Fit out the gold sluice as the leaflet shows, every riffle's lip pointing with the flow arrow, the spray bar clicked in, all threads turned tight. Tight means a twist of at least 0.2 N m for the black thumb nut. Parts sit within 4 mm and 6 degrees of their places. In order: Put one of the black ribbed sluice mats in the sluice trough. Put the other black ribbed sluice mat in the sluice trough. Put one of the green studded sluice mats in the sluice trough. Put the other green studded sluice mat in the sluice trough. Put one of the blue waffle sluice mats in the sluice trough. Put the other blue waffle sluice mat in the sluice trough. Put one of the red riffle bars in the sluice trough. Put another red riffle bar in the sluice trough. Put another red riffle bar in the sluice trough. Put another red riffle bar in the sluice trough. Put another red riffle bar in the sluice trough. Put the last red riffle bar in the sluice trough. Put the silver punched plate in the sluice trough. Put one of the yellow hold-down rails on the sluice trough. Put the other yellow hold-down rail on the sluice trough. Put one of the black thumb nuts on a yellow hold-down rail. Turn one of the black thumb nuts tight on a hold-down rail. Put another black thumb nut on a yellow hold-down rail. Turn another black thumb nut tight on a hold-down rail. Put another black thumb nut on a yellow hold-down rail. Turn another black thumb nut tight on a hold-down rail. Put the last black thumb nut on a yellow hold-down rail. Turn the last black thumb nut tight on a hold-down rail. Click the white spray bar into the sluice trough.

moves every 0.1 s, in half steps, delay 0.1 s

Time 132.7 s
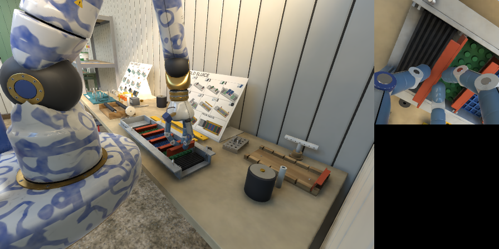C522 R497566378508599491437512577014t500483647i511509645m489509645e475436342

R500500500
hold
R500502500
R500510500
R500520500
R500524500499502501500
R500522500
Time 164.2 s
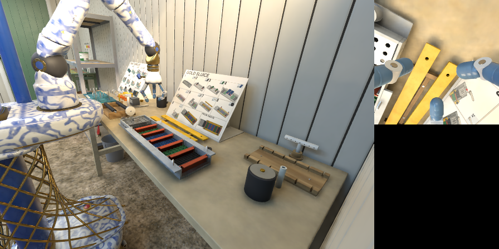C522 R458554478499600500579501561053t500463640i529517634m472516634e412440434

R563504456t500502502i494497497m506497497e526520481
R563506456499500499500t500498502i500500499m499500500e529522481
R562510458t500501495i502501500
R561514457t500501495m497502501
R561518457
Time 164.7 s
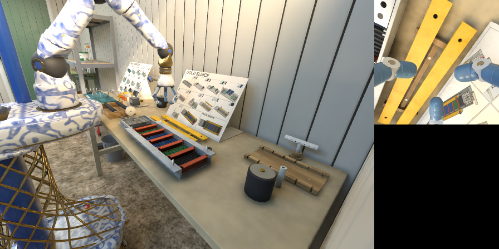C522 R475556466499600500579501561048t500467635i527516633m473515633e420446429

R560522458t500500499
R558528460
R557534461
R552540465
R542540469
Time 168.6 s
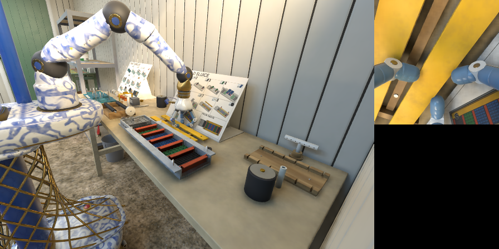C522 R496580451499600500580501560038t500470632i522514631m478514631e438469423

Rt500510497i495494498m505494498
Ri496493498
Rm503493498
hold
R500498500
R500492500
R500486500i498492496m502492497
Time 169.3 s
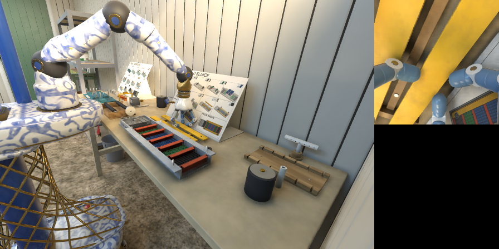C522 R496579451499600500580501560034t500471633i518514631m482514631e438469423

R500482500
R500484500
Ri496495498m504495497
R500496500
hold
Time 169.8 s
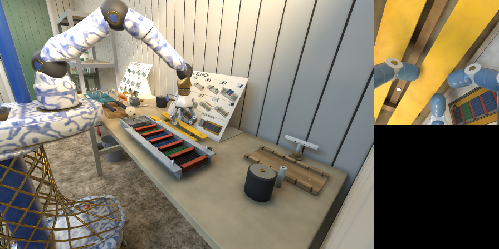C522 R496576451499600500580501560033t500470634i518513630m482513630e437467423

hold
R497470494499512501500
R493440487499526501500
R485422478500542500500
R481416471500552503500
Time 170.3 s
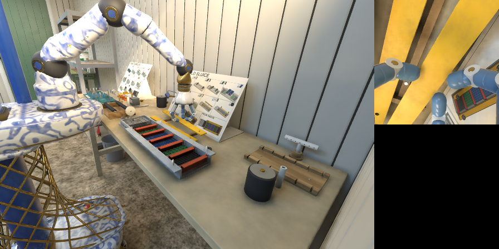C522 R496570450499600500585501552031t500470634i516513630m484513630e434463423

R480414467500560503500
R480418464500564503500
R477420464500566503500
R479424465500566503500
R480428467500564503500e462466494
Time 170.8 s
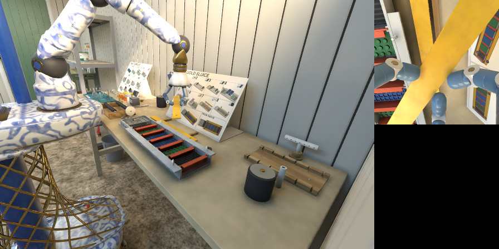C522 R490548441498600501600502499031t500470634i516513630m484513630e422448422

R481432465501564504500
R483432464501564504500
R483434464501564504500
R486434464501566501500
R490438460501564501500
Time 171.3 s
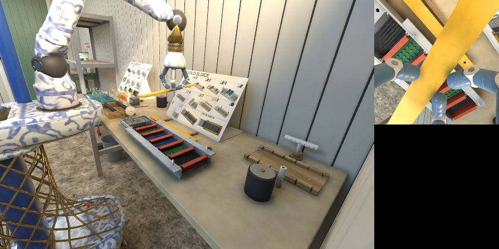C522 R485529432496600503581505441031t500470634i516513630m484513630e411440422

R496444455503564503500
R506458451503564503500
R517496451501564501500
R524534458501564501500
R521558467501564501500
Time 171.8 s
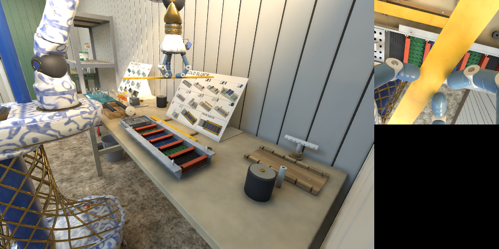C522 R485518420498600507532508405031t500470634i516513630m484513630e408438421

R517570474501564499500
R512576478501564499500
R509580481501564499500e522518491
R509584481501564499500
R508586482503562497500
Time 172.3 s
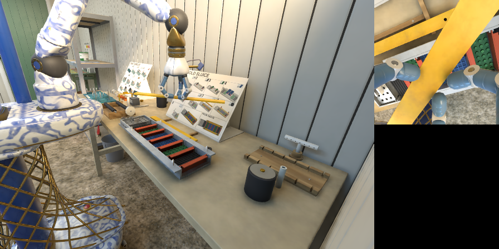C522 R490537412502600509471509405031t500470634i516513630m484513630e415443419

R508588485502560496500
R506588483500556497500
R505572487500542497500
R503552492500528497500
R502526496
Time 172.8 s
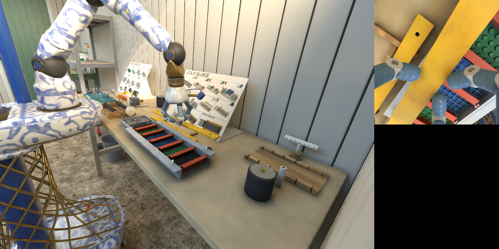C522 R493560408507599508427511433031t500470634i516513630m484513630e424451419

hold
R499500501500500500500
R499498501
R499500501
R497506506
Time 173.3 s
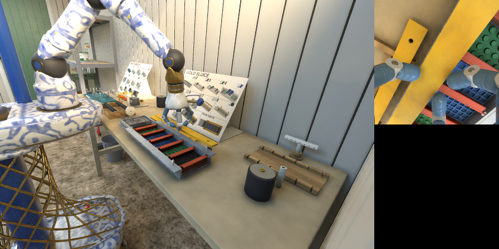C522 R493564407508599508423511437031t500470634i516513630m484513630e425452419

R495514510500502500500
R498512507
R500508503
R500504500
R500504500
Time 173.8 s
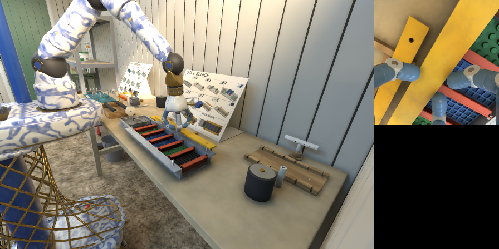C522 R492567409508599507422511438031t500470634i516513630m484513630e426453420

R500504500
R500504500
R500504500
R500504500
hold
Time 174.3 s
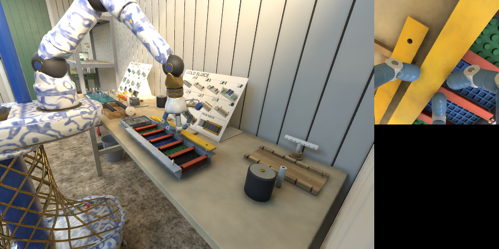C522 R492568409508599508423511438031t500470634i516513630m484513630e427454420

hold
hold
R500508500
R500518500
R500518500
R500512500i498495497m502496498
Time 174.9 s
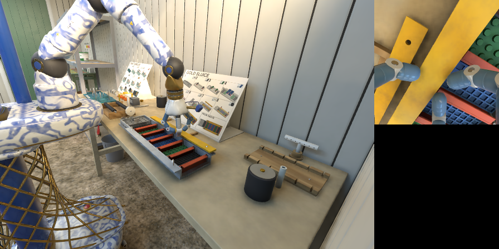C522 R492570409508599507423511438031t500471634i516513630m484513630e428455419

Rt500507497i501497499m499497500
Rt500501498i507501501m493501501
Rt500497500i511503503m489503503
Ri511503503m489503503
Rt500497499i508502502
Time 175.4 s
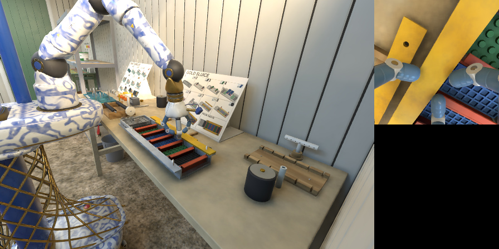C522 R492572409508599508423511438037t500470633i521514631m479514631e429456419

Rt500499499i503501501
Rt500500499i501500500m499500500
hold
hold
R499478501t500497505i505503507m495503507
R498456507499500501500t500491511i510506513m493504511
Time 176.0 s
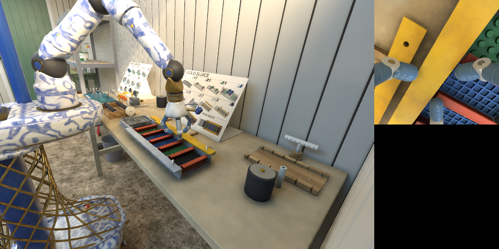C522 R492572409508599508422511438048t500468633i528516633m472516633e429456419

R493450525496500504500t500484513i510506511m487507512
R490454548494500508500t500487508i509506506m490506507e482476533
R486468565493500510500i505503502
R485480572493500510500i503502501
R484492577493500510500
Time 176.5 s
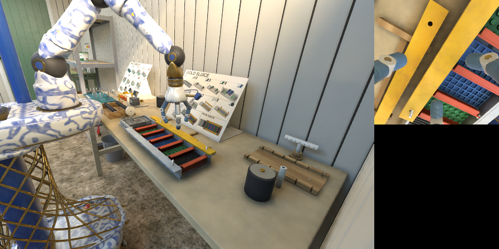C522 R490560420503600503422504437080t500451647i541524646m458524646e424450426

R484498577491500511500
R484506577492500512500
R484512574491500511500
R486522567493500510500
R487532556495500507500
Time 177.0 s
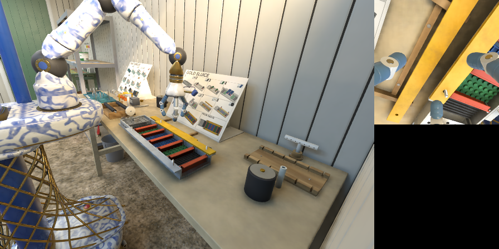C522 R485562440493600495422491438082t500451646i542524646m458524646e424450441

R493534534497500506500
R495528515
R498516504
R500506500500500500500
hold
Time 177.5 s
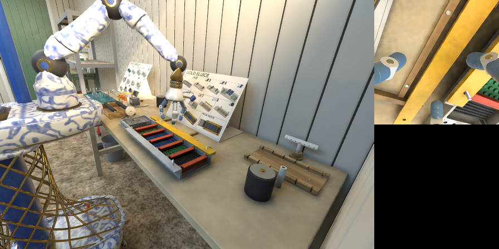C522 R483568446490599492423487438082t500451646i542524646m458524646e427455447

hold
R494514500
R490530498
R493534498
R497530497
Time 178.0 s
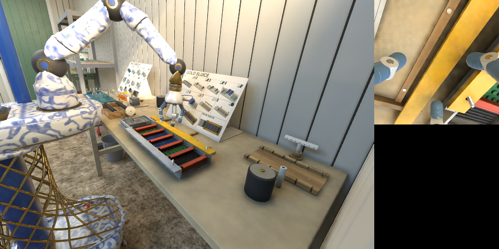C522 R482573446490599492423487438082t500451646i542524646m458524646e428456447

R499520499e512512495
R501510501
R504504504
R508502509
R514502512m500498501
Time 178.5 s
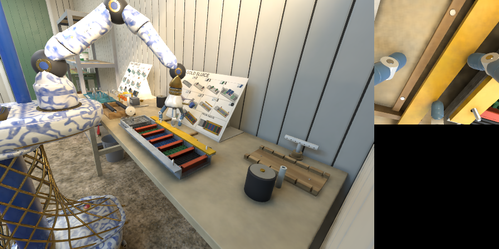C522 R483576446489599492423487438083t500451646i542526646m458526646e430459447

R518502513500500500500i500498500
R518502513
R516502515m500497500
R511502509
R504502504m500497500
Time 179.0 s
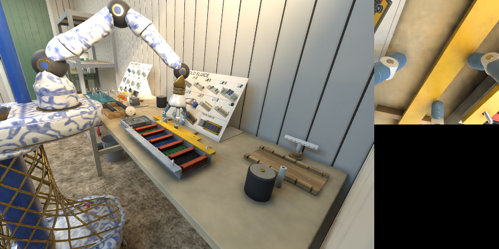C522 R487576449489599492423486438082t500451646i542525646m458526647e432462448

R501502501m500497500
Ri501498501
R501500501t500503500i498497500m502496500
R501494501t500508496i500499500m507495497
R500490500t500512492m510493492
R497490497501500499500t500512489m504498497
R496492496503500497500t500506494m495503504
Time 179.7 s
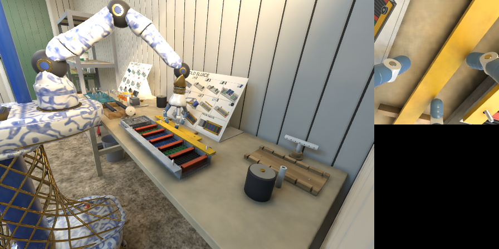C522 R487575450489599492423487438071t500459642i542524646m464521643e431461449

R496494496504500496500t500502497
R496496496503500494500
R492494494505500493500
R492494494506500495500
R492494494506500495500
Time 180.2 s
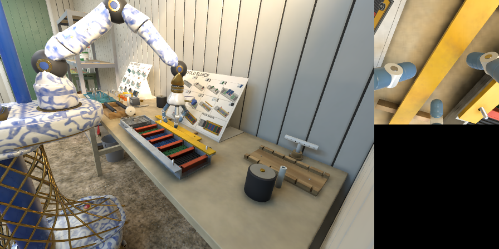C522 R486574448494600495422492438071t500466636i542524646m459524647e429457446

R495494494505500493500t500500503i497499500m502499499
R496494496505500493500t500500505i492496500m508496499
R494494497504500496500t500499501i496498499m504498497
R494496497503500497500t500500498i493496493m507496492
R497496497503500497500t500500497i491495487m508495488
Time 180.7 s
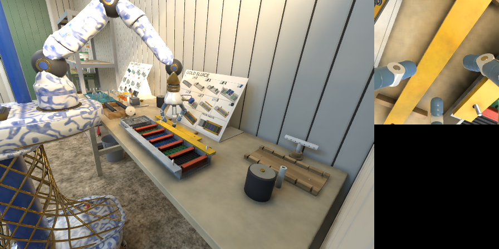C522 R484572447499600500422499437063t500465639i537521646m464521646e426454443

Ri496498493m503498494
Rt500500499i497498494m503498494
hold
Rt500500503i497498499m503498499
Rt500504501i492496496m507496497
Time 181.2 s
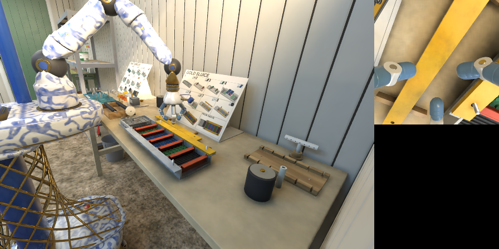C522 R484572447500600501422501437051t500465636i529517635m472516634e426453442

R500504500t500501499i500500499m499500500
R503520503500502500500t500502496i500500499m500500499
R505536506500504500500t500500497i504502501m496502501
R506538503
R500528500t500500499
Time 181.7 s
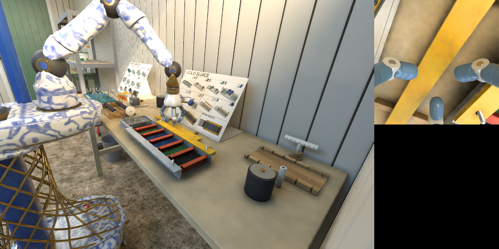C522 R484576448500600501421501438046t500468634i527515633m473515633e428455443

R500512500
hold
R500500500
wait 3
Rt500505499i495497499m505498499
Rt500511499i490495499m510495499
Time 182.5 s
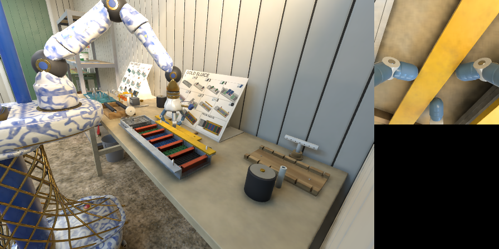C522 R485580448500600501421501439049t500468633i528516633m472516633e430457444

Rt500501499i498499499m502499499
Rt500502498i497497497m503497497
Rt500505496i494495495m506495495
hold
Rt500510496i492494496m508494496
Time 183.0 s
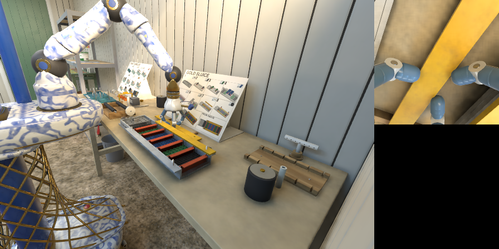C522 R484580448500600501421501439037t500471632i521514631m479514631e430457444

Ri494494497
Rm505493497
Rt500510496i497493498m503493498
Ri497492498
R500496500
R500490500
R500486500m502492497
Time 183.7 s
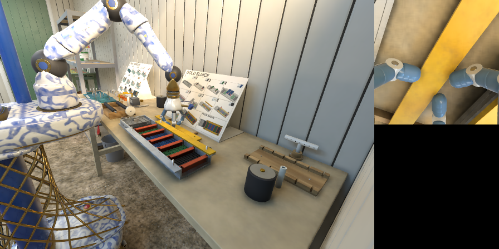C522 R484579448500600501421501439034t500471633i518514631m482514631e429457443

R500484500
R500486500i495494496m505494496
hold
R500496500
hold
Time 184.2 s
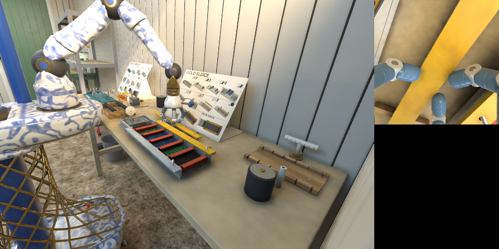C522 R484576448500600501421501439032t500471634i517513631m483513630e428456443

hold
R496472496499484499500
R492446491499464499500e473466473
R485436481500448500500e468460459
R483440472501438499500e465462459
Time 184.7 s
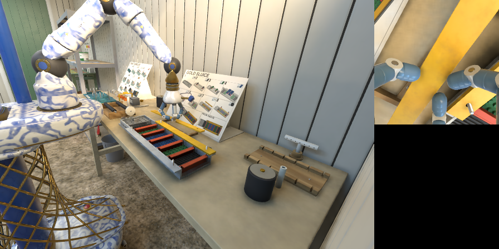C522 R483569446501600501433501426031t500471634i516513630m484513630e425452441

R480446470501432499500e463464460
R479450468500432500500e466470461
R479456465501432501500
R480462461501432501500
R483468458501434501500
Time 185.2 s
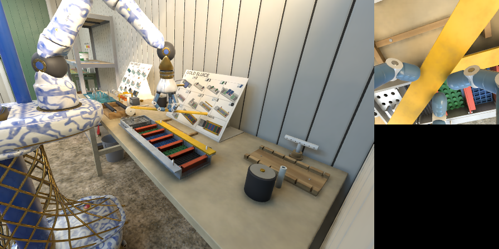C522 R478556438501600503491503400030t500471634i516513630m484513629e415443430

R485474457501434501500
R486480453501432501500
R489484450501432501500
R491488452501434501500
R493492452501432501500
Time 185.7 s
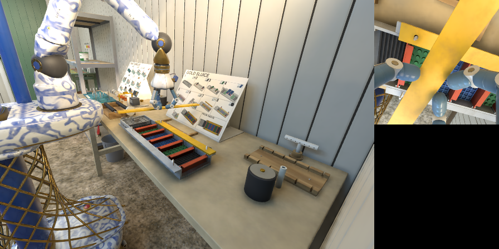C522 R474550425498600504552504415030t500471634i515513630m484513629e410439421

R492494450501432501500
R493496449501432501500
R493500449500434503500e499508460
R493502449500432503500
R494506446501432501500
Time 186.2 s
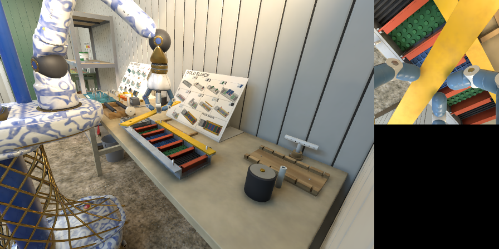C522 R472549411495600503593506463030t500471634i515513630m485513629e409440412

R492512447501432501500
R492518447500434503500
R492524447499434501500
R492534450499432501500
R490542454497434503500
